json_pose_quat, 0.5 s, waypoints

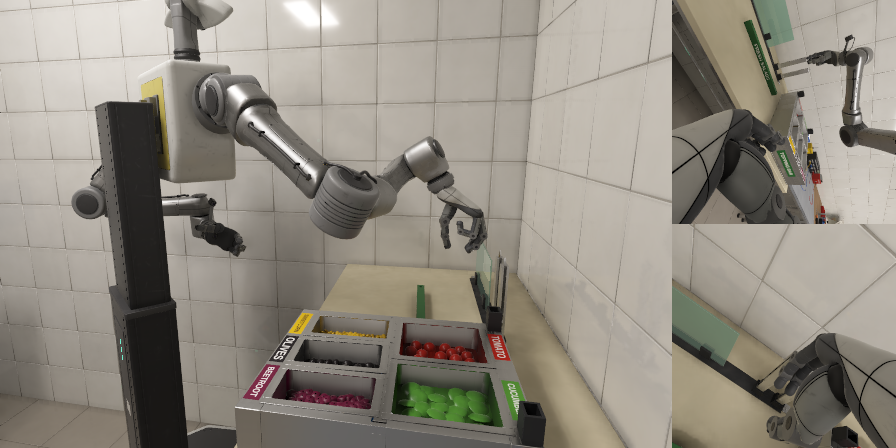R 514 -520 223, -7 8 -99, 66 -74 -10, 33, tips 14 26 134, 26 75 136, 7 76 135, -11 44 71. L 100 -17 214, -55 -80 24, -68 59 43, 104, tips 9 10 133, 25 -112 135, 6 -113 135, -11 -113 131. Base. Camera -319 -1154 490, 58 79 -21, 81 -59 -1
{"right": {"position": [0.514, -0.520, 0.223], "rotation": [0.049, -0.933, -0.357, 0.018], "gripper": 0.033, "thumb": [0.014, 0.026, 0.134], "index": [0.026, 0.075, 0.136], "middle": [0.007, 0.076, 0.135], "ring": [-0.011, 0.044, 0.071]}, "left": {"position": [0.100, -0.017, 0.214], "rotation": [0.761, 0.406, -0.465, 0.199], "gripper": 0.104, "thumb": [0.009, 0.010, 0.133], "index": [0.025, -0.112, 0.135], "middle": [0.006, -0.113, 0.135], "ring": [-0.011, -0.113, 0.131]}, "base": [0.000, 0.000, 0.000]}

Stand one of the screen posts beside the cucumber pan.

{"right": {"position": [0.520, -0.624, 0.263], "rotation": [0.007, -0.934, -0.358, 0.002], "thumb": [0.014, 0.025, 0.134], "middle": [0.007, 0.075, 0.135]}}
